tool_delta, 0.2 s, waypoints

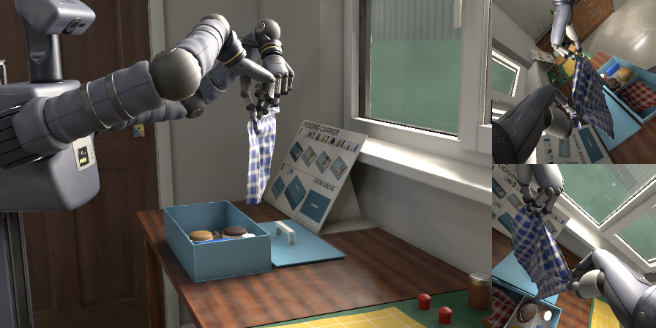R 24 155 1442, 0 100 0, 96 0 29, 0, tips 14 37 125, 23 49 125, 7 48 126, -10 43 56, -22 42 51. L 67 155 1631, 0 100 -1, -19 1 98, 0, tips 10 -38 122, 23 -44 123, 8 -52 128, -10 -43 56, -22 -42 51. Base. Camera 508, -1 19 98, 100 3 0

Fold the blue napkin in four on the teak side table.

R498499500500500500501t504531486i496485493m497485491r500500500l500500500 L498502502499500498500t507482492i495510495m496519489r499501499l500500500 B500500568
